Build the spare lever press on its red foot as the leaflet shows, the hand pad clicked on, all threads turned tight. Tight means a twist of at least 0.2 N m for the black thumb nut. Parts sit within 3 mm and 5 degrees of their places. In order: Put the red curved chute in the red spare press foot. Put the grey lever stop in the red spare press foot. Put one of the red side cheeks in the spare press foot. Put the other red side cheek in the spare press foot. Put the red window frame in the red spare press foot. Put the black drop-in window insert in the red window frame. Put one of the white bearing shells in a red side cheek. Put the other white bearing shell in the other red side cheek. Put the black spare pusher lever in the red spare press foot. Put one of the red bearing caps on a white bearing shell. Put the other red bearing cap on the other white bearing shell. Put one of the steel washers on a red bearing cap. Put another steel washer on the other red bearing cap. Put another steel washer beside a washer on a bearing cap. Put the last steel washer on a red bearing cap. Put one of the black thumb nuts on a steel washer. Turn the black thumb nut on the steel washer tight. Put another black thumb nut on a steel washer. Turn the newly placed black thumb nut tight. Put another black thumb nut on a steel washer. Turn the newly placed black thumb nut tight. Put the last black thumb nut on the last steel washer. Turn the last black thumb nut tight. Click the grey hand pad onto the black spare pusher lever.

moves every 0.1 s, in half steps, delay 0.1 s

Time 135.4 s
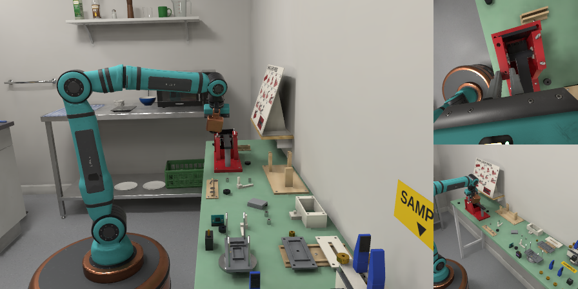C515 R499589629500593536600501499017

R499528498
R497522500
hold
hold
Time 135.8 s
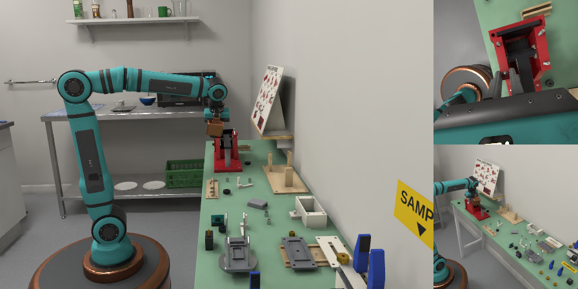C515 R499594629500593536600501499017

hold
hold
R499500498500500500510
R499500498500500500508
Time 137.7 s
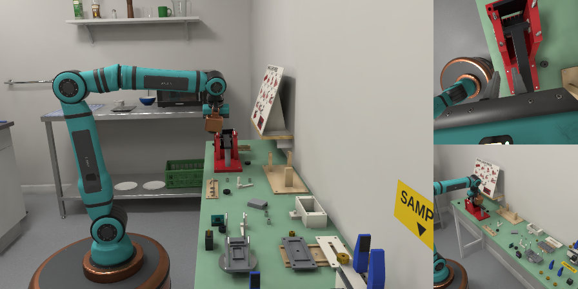C515 R498587611500595530600500499025

R486522320478498501500
R486524317477500500500
R486524317477500500500
R485526318477500500500
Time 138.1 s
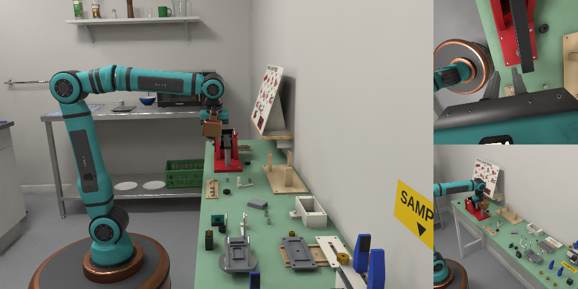C515 R496591580500598518600500500025

R484528321477500500500
R485536328477498500500
R486544340480498500500
R489554367483498501500
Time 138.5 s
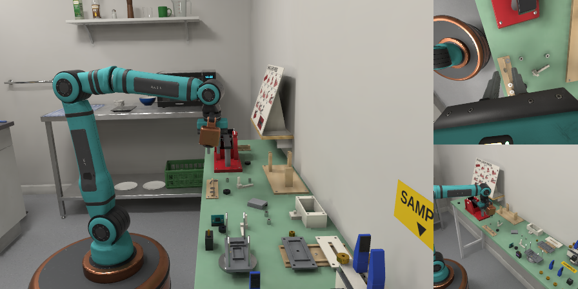C515 R494595552500600508600500500025

R491562399486500501500
R495560434
R495550461
R497536482
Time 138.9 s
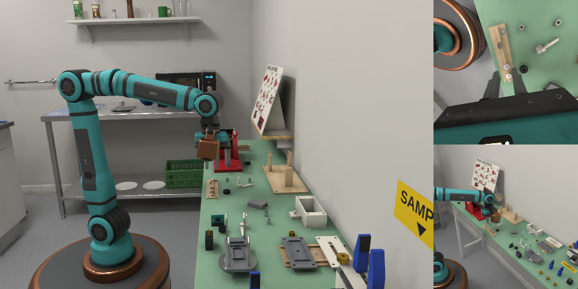C515 R493605537500600502600500501025

R497520492
R499510498
hold
hold
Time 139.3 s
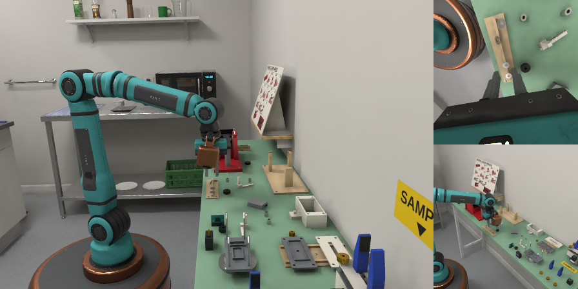C515 R493608535500600501600500500025

hold
hold
R497510500499500498506
R499524498
R499544498
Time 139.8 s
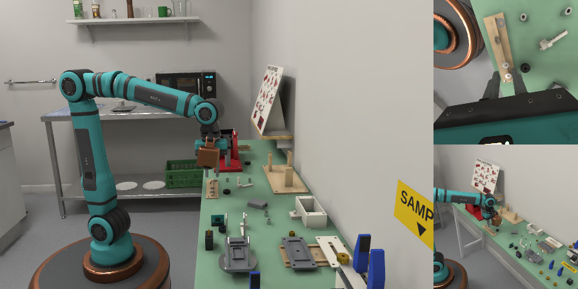C515 R493609535500600500600500500031

R500558500
R500558500
R498548501
R497528500500500500500
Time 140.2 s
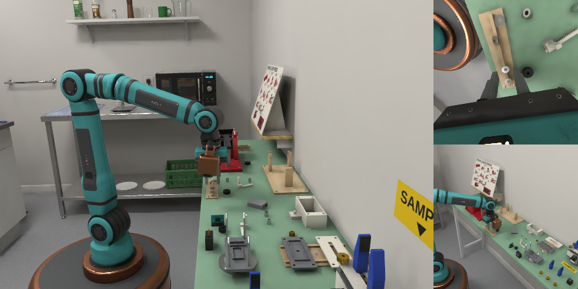C515 R494617535500600500600500500031

hold
hold
hold
hold
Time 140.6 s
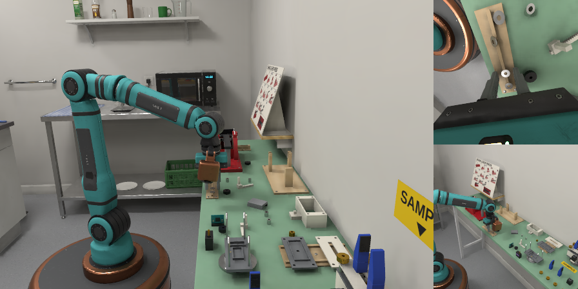C515 R493620535500600500600500500031

R498498501500500500469
hold
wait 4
R500496500
R498492501
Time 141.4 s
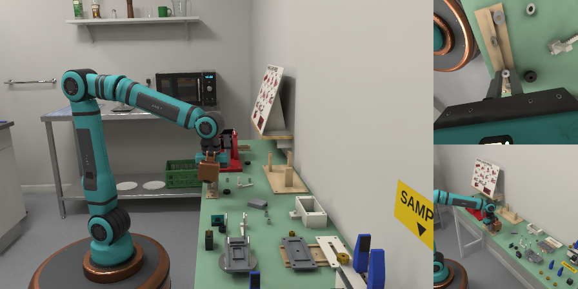C515 R493620535500600500600500500017

R500482503
R499468508
R500450523
R502436542
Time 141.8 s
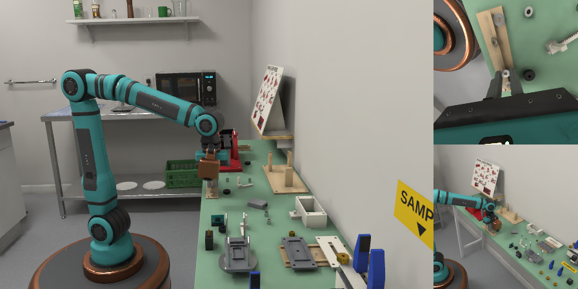C515 R494617536500600500600500501017

R502424572
R505420599
R505422625
R507430641
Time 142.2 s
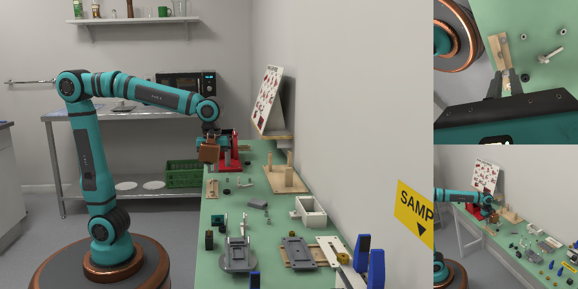C515 R494606546500600499600500500017

R506436654
R507440658
R508442662
R506444664
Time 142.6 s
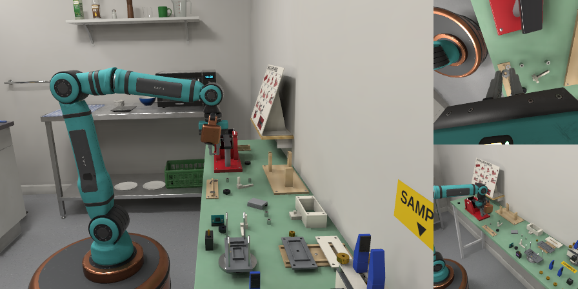C515 R496595573500600499600500500017

R506444664
R506444664
R508444662
R507448661
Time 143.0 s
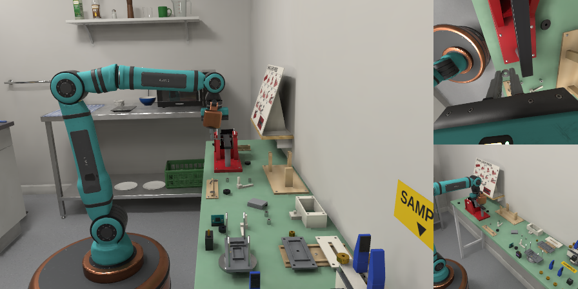C515 R497588595500600499600500500017

R506460656
R506472646
R505496625
R503518596
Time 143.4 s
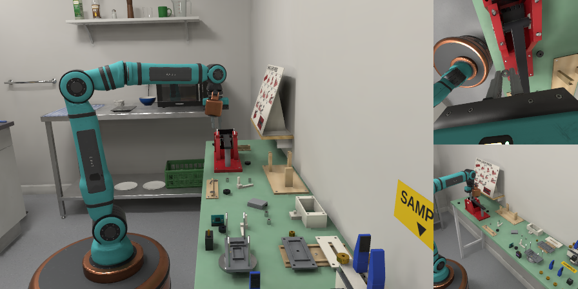C515 R498582619500600499600500500017

R503530563
R499534536
R501526517
R499516506
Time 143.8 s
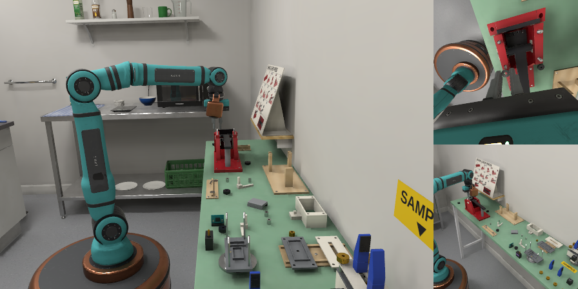C515 R499586629500600500600500500017

R498508501
hold
hold
hold
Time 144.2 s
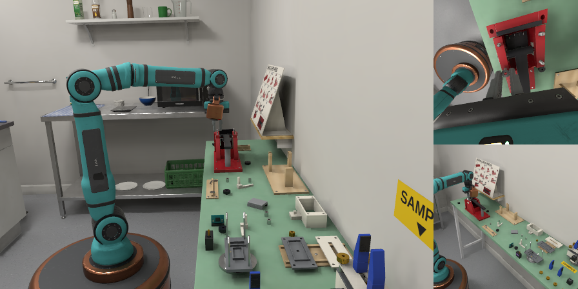C515 R499588629500600500600500501017

hold
R497500500502502499500
R497504500504502499500
R497508500
R499512498503500500500
R499516498
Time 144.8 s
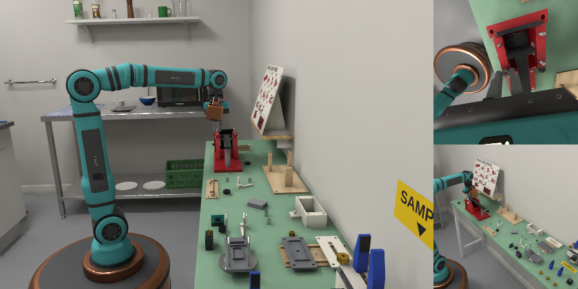C515 R499589629500600501600500500017

R499516498
R499516498
R498514497
hold
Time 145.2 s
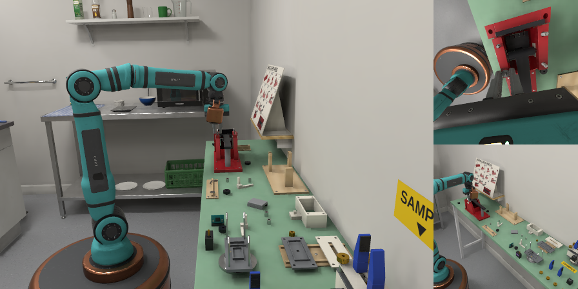C515 R499592629500600502600500500017

hold
R497500500
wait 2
R497500500500500500510
R497500500500500500508
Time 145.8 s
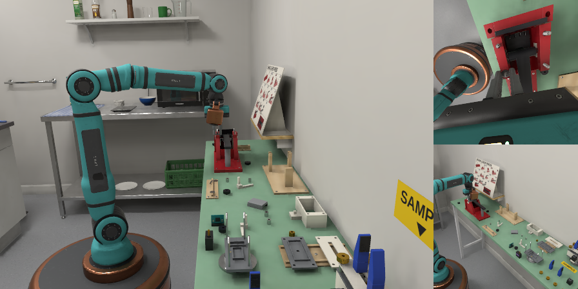C515 R499593629500600502600500500017

hold
hold
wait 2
R499494498500500500506
R499492498
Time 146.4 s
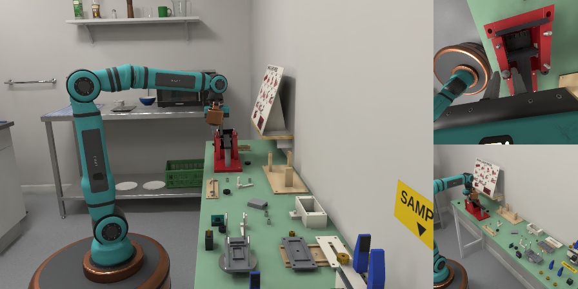C515 R499593629500600502600500500025

R498482494
R496474485
R495466464
R494464439
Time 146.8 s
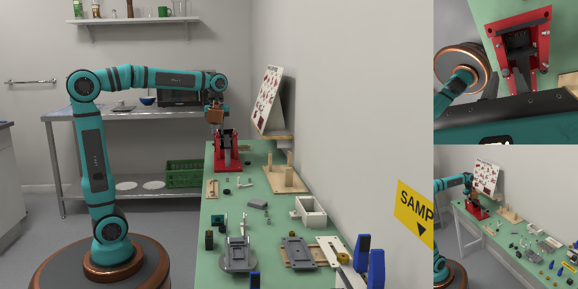C515 R499591629500600501600500500031

R493472405
R491482376
R490494352
R488504338
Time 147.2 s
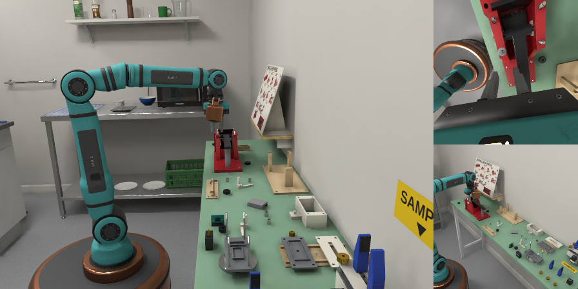C515 R498587614500600502600500500031

R488514333497500500500
R488516328
R489520327
R488520326
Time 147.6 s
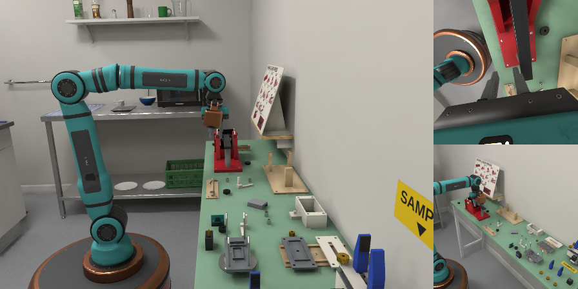C515 R497589591500600502600500500031

R486520327
R486520327
R488522328
R489524330
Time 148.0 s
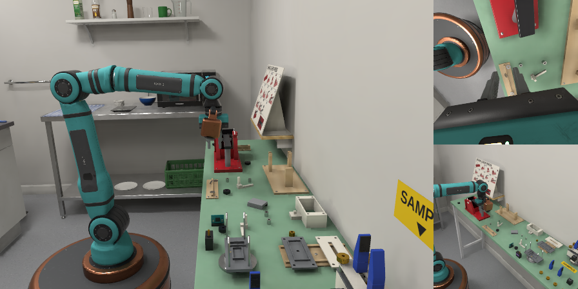C515 R496592565500600502600500500031

R489532337494500499500
R489540350
R489552377
R491560406
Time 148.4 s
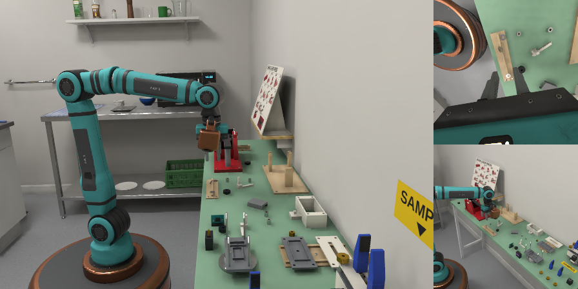C515 R494598537500600501600500500031

R492558440
R496550465
R498534484
R498520494
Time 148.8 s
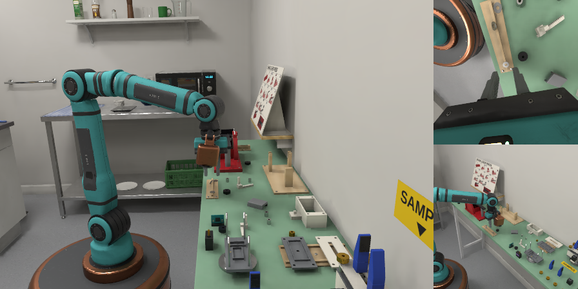C515 R493606527500600501600500500031

hold
hold
hold
hold
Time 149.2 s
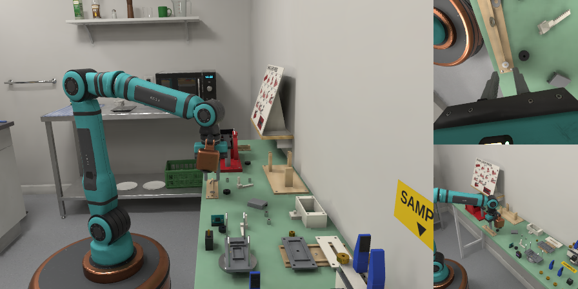C515 R493608526500600500600500500031

R498510501
R498524501
R498544501
R497560502
R497558500500498500500
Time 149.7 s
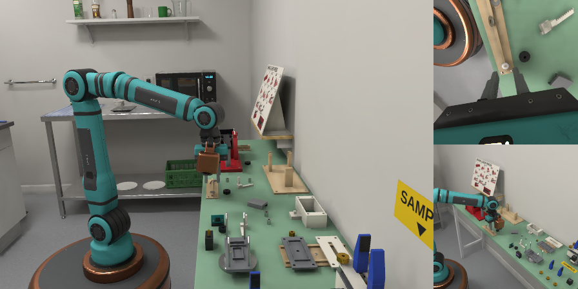C515 R493613526500600500600500500031

R497546500
R497528500
hold
hold
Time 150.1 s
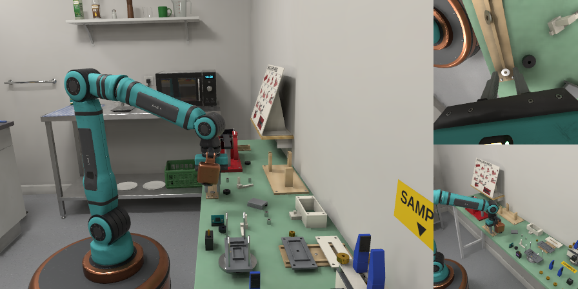C515 R493620526500600500600500501031

hold
hold
R498498501500500500469
hold
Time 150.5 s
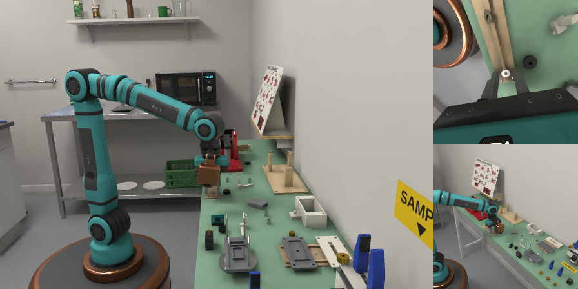C515 R493621526500600500600500501031

hold
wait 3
R498496501
R498492501
R500482503
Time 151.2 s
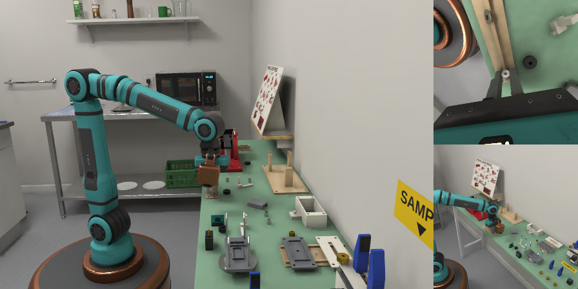C515 R493620526500600500600500501017

R502470509
R504452522
R507436540
R515426569
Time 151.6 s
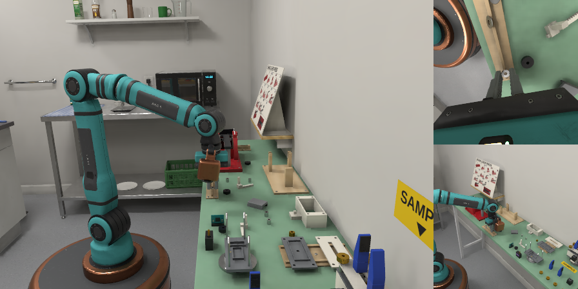C515 R494616528500600500600500501017

R522424594
R529428621
R531434637
R536440649
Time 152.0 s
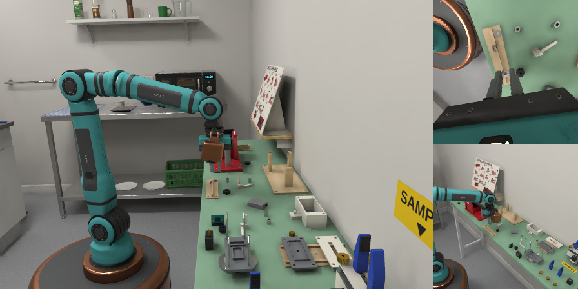C515 R497604542500600499600500501017

R536446653
R536448656
R537450658
R537450658503502500500
